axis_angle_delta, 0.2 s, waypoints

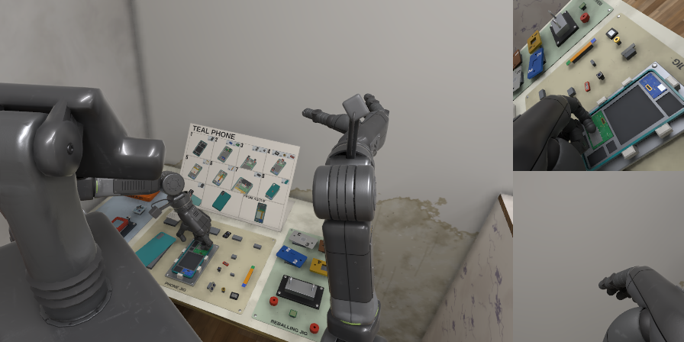R 456 29 592, 38 92 0, 92 -38 10, 96, tips 15 -12 123, 21 106 124, 4 106 125, -13 107 122, -28 104 102. L 367 406 22, -6 13 -99, -46 88 14, 36, tips 15 -10 114, 16 -78 111, 6 -44 74, -10 -41 66, -21 -39 59. Base. Camera -33 -291 814, 57 62 -54, 75 -66 5

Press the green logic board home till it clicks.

right position: 0.1 0.1 0.0; rotation: -0.57 0.82 0.03 0.1; thumb: 0.0 0.0 0.0; index: 0.0 0.0 0.0; ring: 0.0 0.0 0.0
left position: -0.5 0.4 -1.3; rotation: 0.75 0.66 -0.02 1.9; gripper: 4.2; thumb: 0.0 0.0 0.0; index: -0.2 -1.3 0.7; middle: 0.0 0.0 0.0; little: 0.0 0.1 0.1
base: 0.0 0.0 0.0
